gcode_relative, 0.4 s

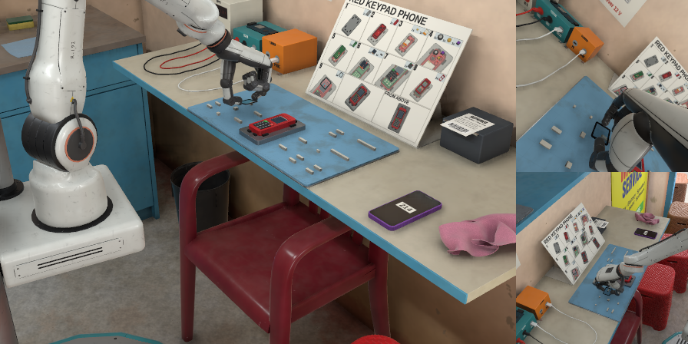R 583 222 32, 2 -10 -99, 99 15 0, 16, tips 24 40 155, 24 92 157, 9 62 94, -15 59 83, -31 58 76. Base. Camera -131 -1332 791, 37 79 -49, 90 -44 -2

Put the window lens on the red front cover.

G91 G1 X2.9 Y-17.4 Z22.8 A0.8 B-1.6 C-12.0 S1.3
